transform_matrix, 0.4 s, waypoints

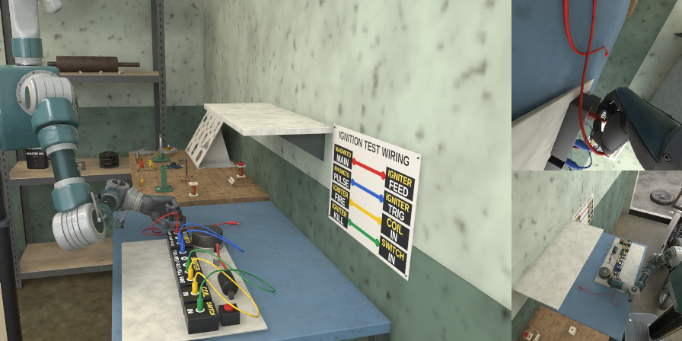R 373 -239 63, 15 -93 -34, 98 18 -6, 0, tips 16 38 105, 18 58 108, 7 45 62, -10 43 56, -22 42 51. Base. Camera -232 -1448 584, 57 78 -25, 81 -59 2
matrix: -0.117 0.982 0.151 0.373 0.329 0.182 -0.927 -0.239 -0.937 -0.059 -0.345 0.063; gripper: 0.000; thumb: 0.016 0.038 0.105; index: 0.018 0.058 0.108; middle: 0.007 0.045 0.062; ring: -0.010 0.043 0.056; little: -0.022 0.042 0.051
base: 0.000 0.000 0.000

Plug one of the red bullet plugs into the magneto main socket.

matrix: -0.130 0.980 0.148 0.368 0.327 0.184 -0.927 -0.239 -0.936 -0.072 -0.344 0.048; thumb: 0.022 0.062 0.087; index: 0.025 0.033 0.088; little: -0.021 0.042 0.051
